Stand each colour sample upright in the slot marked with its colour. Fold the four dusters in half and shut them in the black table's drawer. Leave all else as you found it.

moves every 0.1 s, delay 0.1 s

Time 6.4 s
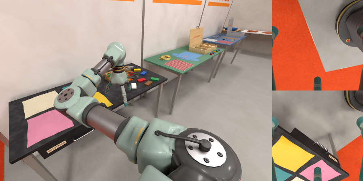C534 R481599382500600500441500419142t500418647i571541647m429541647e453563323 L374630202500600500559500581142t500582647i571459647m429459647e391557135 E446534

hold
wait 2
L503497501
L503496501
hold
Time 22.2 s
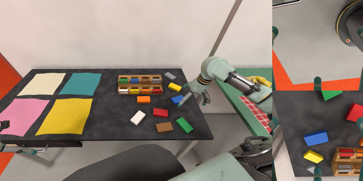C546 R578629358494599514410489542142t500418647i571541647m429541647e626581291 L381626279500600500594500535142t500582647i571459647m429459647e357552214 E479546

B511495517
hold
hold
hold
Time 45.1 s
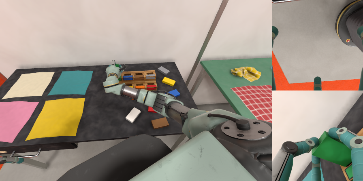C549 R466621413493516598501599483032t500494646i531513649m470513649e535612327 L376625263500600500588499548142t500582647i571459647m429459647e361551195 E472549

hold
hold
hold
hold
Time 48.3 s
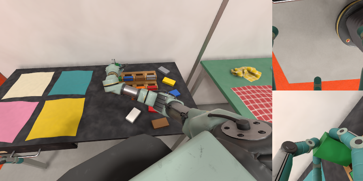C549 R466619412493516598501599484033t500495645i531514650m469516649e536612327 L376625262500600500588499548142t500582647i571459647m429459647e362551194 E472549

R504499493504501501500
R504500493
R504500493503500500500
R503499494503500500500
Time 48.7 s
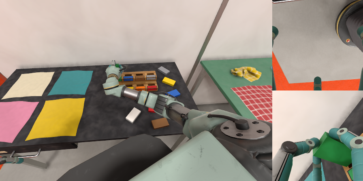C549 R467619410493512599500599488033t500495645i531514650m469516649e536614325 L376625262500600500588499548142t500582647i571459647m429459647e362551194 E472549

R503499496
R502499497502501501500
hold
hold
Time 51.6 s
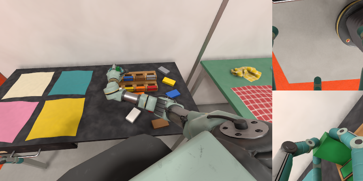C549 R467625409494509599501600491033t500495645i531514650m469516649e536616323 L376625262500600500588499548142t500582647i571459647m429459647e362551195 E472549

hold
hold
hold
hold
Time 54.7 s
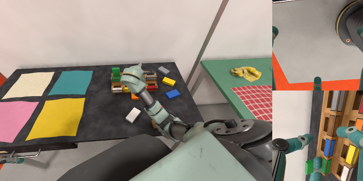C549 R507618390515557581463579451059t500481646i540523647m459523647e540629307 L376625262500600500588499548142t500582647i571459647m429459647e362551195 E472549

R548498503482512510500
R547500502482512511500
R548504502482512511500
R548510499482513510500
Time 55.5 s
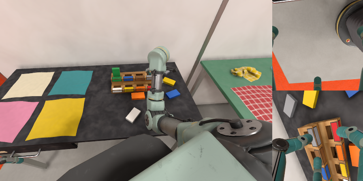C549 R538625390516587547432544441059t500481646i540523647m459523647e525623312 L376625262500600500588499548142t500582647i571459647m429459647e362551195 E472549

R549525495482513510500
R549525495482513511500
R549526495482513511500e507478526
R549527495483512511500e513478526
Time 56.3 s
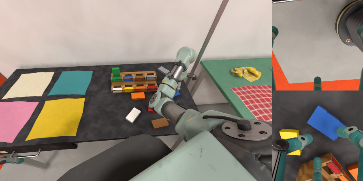C549 R568643385500600507412503453059t500481646i540523647m459523647e531612326 L376625262500600500588499548142t500582647i571459647m429459647e361551194 E472549

R524517497492506505500
R514515498
R507516499
R502518499
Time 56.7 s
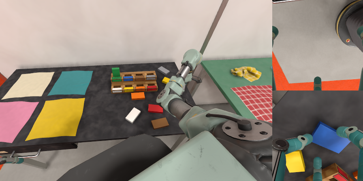C549 R574650384495600498409494459059t500481646i540523647m459523647e540609330 L376625262500600500588500548142t500582647i571459647m429459647e361551194 E472549

R501517499
R501516498
R501514499
R500511499
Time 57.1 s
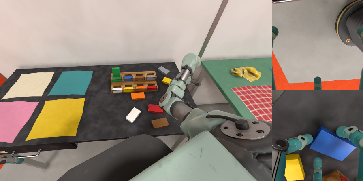C549 R575656384495600498409494459059t500481646i540523647m459523647e543613327 L376625262500600500588500548142t500582647i571459647m429459647e361551194 E472549

R500508500
R500505499
hold
hold
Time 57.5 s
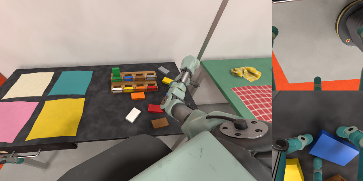C549 R575659384495600498409494459059t500481646i540523647m459523647e545614326 L376625262500600500588500548142t500582647i571459647m429459647e361551195 E472549

R501500499
Rt500499501
hold
Rt500498502
hold
Rt500499500i489494500m511494500
Rt500509500i490494501m510494501
Rt500510501i490494501m510494501
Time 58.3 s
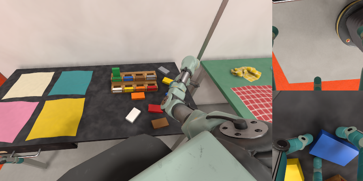C549 R575659385495600498409495459053t500482647i536521647m463521647e545615326 L376625262500600500588500548142t500582647i571459647m429459647e361551195 E472549

Rt500509501i490494500m510494500
Rt500511499i489494499m511494499
Rt500510497i488494498m512494498
Rt500510494m511495498
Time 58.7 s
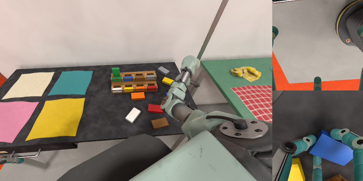C549 R575658385496600498409495459038t500488649i531517649m469517649e545614326 L376625262500600500588500548142t500582647i571459647m429459647e361551195 E472549

Rt500505495
Rt500498496
Rt500495497i489496498m511496498
hold
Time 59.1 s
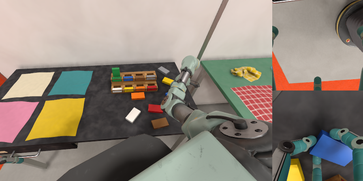C549 R575658385495600498409495459038t500488646i530515649m469516649e545614326 L376625262500600500588500548142t500582647i571459647m429459647e361551195 E472549

Rt500501501
Ri489498498
hold
Rt500502501
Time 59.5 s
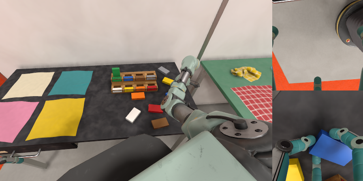C549 R575658385495600498409494459038t500487647i531515649m469515649e545614326 L376625263500600500588500548142t500582647i571459647m429459647e361551195 E472549

R500497499t500503500
R500492499t500504499
R500484499
R499474500
R492463501504497498500
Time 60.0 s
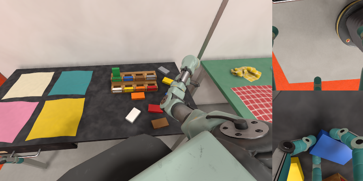C549 R575657384495600498409494459037t500488647i530515649m469515649e544614326 L376625262500600500588500548142t500582647i571459647m429459647e361551194 E472549

R483455504508494495500
R474454505512492493500e461494499
R468457506514491491500e461498494
R466461507515490491500e465503489
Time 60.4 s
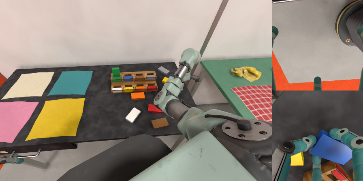C549 R571644386499600505411501454037t500489647i530516649m469515649e535610328 L376625262500600500588500548142t500582647i571459647m429459647e361551194 E472549

R465464507516489490500
R466466508516489491500
R466469508516489491500
R466473508516489491500
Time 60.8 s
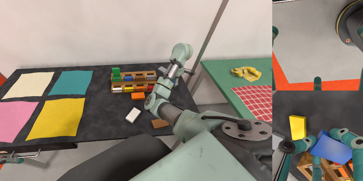C549 R560632389508597523418520446037t500489647i531516649m469516649e525612324 L376625262500600500588500548142t500582647i571459647m429459647e362551194 E472549

R466479507516489491500
R466484508516489491500
R467488508516489491500
R467490508516490491500
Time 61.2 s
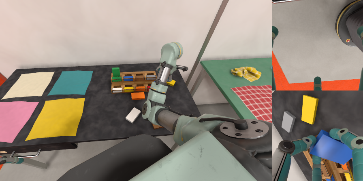C549 R548624392515590541428538442037t500489647i531516649m469516649e522617318 L376625262500600500588500548142t500582647i571459647m429459647e362551195 E472549

R467490508516490491500
R466491508516489491500
R467491508516489491500
R467492508517489491500
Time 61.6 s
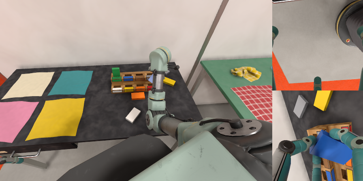C549 R537621396518579558440556443037t500489647i531516649m469516649e527624312 L376625262500600500588500548142t500582647i571459647m429459647e362551195 E472549

R467492507517489491500
R467493508516489491500
R467494508516489491500
R467497508516489491500
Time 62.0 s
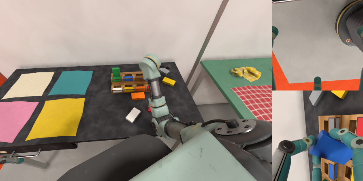C549 R526618399518565574454572448037t500489647i531516649m469516649e535628308 L376625262500600500588499548142t500582647i571459647m429459647e361551195 E472549

R468499508516489491500
R468501508516489491500
R468501509516489491500
R468502508516488491500
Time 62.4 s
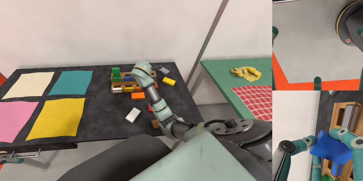C549 R515617402515549586468585457037t500489647i531516649m469516649e543629308 L376625262500600500588499548142t500582647i571459647m429459647e362551195 E472549

R468502509517488491500
R468502508517488491500
R468502509516489491500
R468503509516489491500
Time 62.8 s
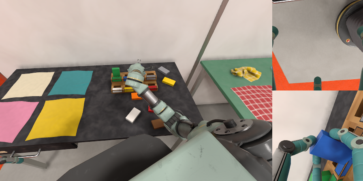C549 R504618406507531595482594471037t500489647i531516649m469516649e550628309 L376625262500600500588499548142t500582647i571459647m429459647e361551195 E472549

R470504509515490492500
R473506507514490492500
R477507506512492494500
R484507504509494495500
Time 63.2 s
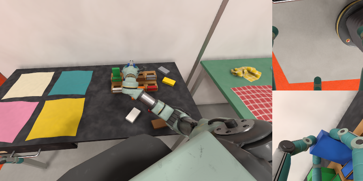C549 R493619409498514599494599486037t500489647i530516649m469516649e551626312 L376625262500600500588499548142t500582647i571459647m429459647e362551195 E472549

R489505503506496497500
R494502501503497498500
hold
hold
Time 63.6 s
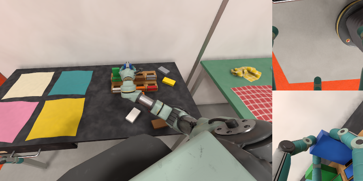C549 R488621410493506600500600494037t500489647i530516649m469516649e551625313 L376625262500600500588500548142t500582647i571459647m429459647e362551195 E472549

hold
R502499500499499500500
R502499500498499500500
R502500500497499500500
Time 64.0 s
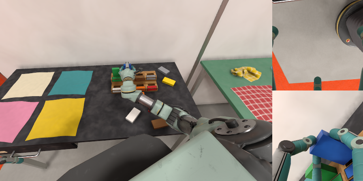C549 R487621410492506600500600494037t500489647i530516649m469516649e551625314 L376625262500600500588499548142t500582647i571459647m429459647e362551195 E472549

hold
R502501499
R502502499
R502503499
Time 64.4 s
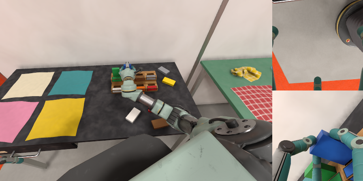C549 R488622410491508599501600492037t500489647i530516649m469516649e552625314 L376625262500600500588499548142t500582647i571459647m429459647e362551195 E472549

R501504500
R501504500
R501504500
hold
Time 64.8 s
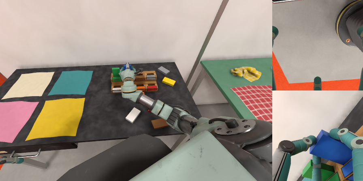C549 R488623410491508599500600492037t500489647i530516649m469516649e552625314 L376625262500600500588499548142t500582647i571459647m429459647e362551195 E472549

hold
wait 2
R501500499
R501502499
R501504499
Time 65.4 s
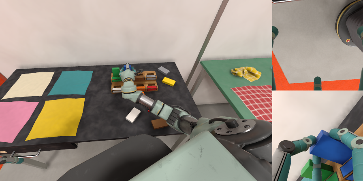C549 R488624410491508599501600492037t500489647i530516649m469516649e552625313 L376625262500600500588499548142t500582647i571459647m429459647e361551195 E472549

R501506499
R501506499
R501506499
R502505500
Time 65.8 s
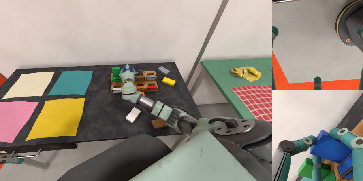C549 R488626410491508599501600492037t500489647i531516649m469516649e552626313 L376625262500600500588499548142t500582647i571459647m429459647e362551195 E472549

R502503500
hold
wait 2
Rt500491498i512507500m488507500
Ri513507500m487507500
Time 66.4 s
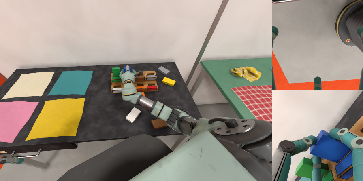C549 R488628410491508599501600492037t500489647i531516649m469516649e551626313 L376625262500600500588499548142t500582647i571459647m429459647e362551195 E472549

Ri514508500m486508500
Rt500494501i509506499m491506499
Rt500499501i501502498m499502498
Rt500501501i498500498m503500498
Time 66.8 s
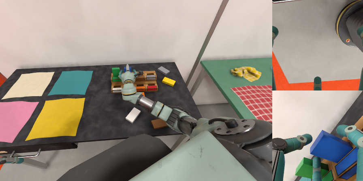C549 R488628410491508599501600492063t500480646i544523649m456523649e551626313 L376625262500600500588499548142t500582647i571459647m429459647e362551195 E472549

Ri497499498
R501499499i498500499
hold
hold
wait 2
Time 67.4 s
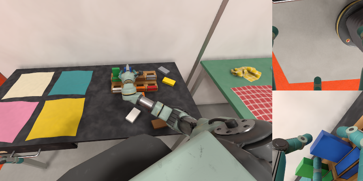C549 R488628410491508599501600492060t500481646i541524647m459523647e551626313 L376625262500600500588499548142t500582647i571459647m429459647e362551195 E472549

R502499493
R503498485
R504496473
R505493465
R508490461498496496500
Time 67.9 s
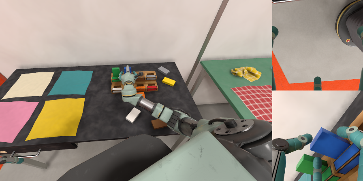C549 R488628406491508599500600492060t500481646i541524647m459523647e553628310 L376625262500600500588499548142t500582647i571459647m429459647e362551195 E472549

R511487460495493492500
R516485458492489488500
R518484456490487486500
R519485457489485485500
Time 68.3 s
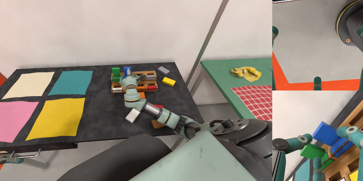C549 R491624394486514598508599487060t500481646i541524647m459523647e561630305 L376625262500600500588499548142t500582647i571459647m429459647e362551195 E472549

R518486460489485485500
R517490467489485485500
R516493472489485485500
R516496476489485484500
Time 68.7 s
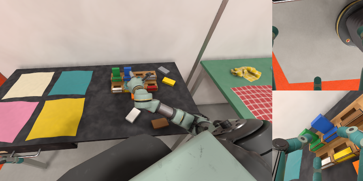C549 R496621380474529592527594478060t500481646i541524647m459523647e574626306 L376625263500600500588500548142t500582647i571459647m429459647e361551195 E472549

R516497478489485484500
R516498478489485484500
R516498478489485485500
R516498478489485485500
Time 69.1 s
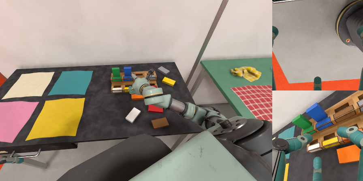C549 R500620373466545582547584474060t500481646i541524647m459523647e585618310 L376625263500600500588500548142t500582647i571459647m429459647e361551195 E472549

R516497479488485485500
R515497479488485484500
R515498479488485484500
R515500477489485484500
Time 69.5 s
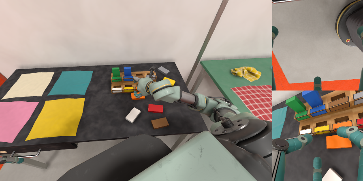C549 R505620365462561570565571473060t500481646i541524647m459523647e593608315 L376625263500600500588500548142t500582647i571459647m429459647e361551195 E472549

R516502477489485485500e513473511
R516506475489485485500
R516511474488485485500
R515516472488485484500
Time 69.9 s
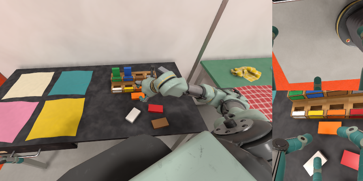C549 R510622358464575555580555478060t500481646i541524647m459523647e598598319 L376625263500600500588500548142t500582647i571459647m429459647e361551195 E472549

R515518472488485484500
R515519472489485484500
R515520472489486485500
R515520471489486485500
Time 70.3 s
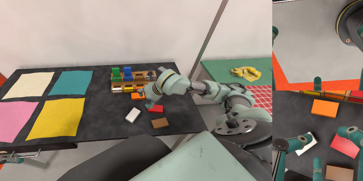C549 R515628348470587539592537487060t500481646i541524647m459523647e600593321 L376625263500600500588500548142t500582647i571459647m429459647e361551195 E472549

R515520471489486485500
R515520471489485484500
R514521472489485484500
R514523472489485484500
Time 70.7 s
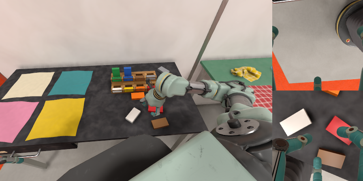C549 R520635339481595523598520499060t500481646i541524647m459523647e600591323 L376625263500600500588500548142t500582647i571459647m429459647e361551195 E472549

R514524472489485485500
R513525474489487486500e488511502
R511523477491488488500
R509519482493491490500
